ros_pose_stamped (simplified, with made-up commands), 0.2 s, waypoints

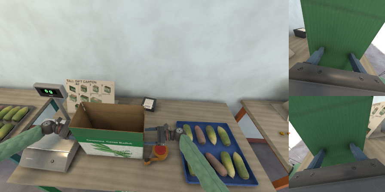R 830 -289 161, 0 98 -19, 100 1 9, 81. L 834 126 162, 4 -98 -18, -100 -2 -8, 81. Base. Camera 389 -284 915, 74 3 -68, 6 -100 2
right_pose: {position: {x: 0.8302, y: -0.2885, z: 0.1607}, orientation: {x: -0.522, y: -0.569, z: -0.469, w: 0.428}}
right_gripper: {position: 0.0807}
left_pose: {position: {x: 0.8340, y: 0.1260, z: 0.1618}, orientation: {x: 0.531, y: -0.557, z: 0.478, w: 0.424}}
left_gripper: {position: 0.0807}
base: {forward: 0.0000, left: 0.0000, turn_left: 0.000}

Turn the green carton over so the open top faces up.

right_pose: {position: {x: 0.8319, y: -0.2823, z: 0.1536}, orientation: {x: -0.544, y: -0.546, z: -0.453, w: 0.447}}
right_gripper: {position: 0.0811}
left_pose: {position: {x: 0.8324, y: 0.1204, z: 0.1532}, orientation: {x: 0.545, y: -0.546, z: 0.451, w: 0.448}}
left_gripper: {position: 0.0803}
base: {forward: 0.0001, left: 0.0000, turn_left: 0.000}
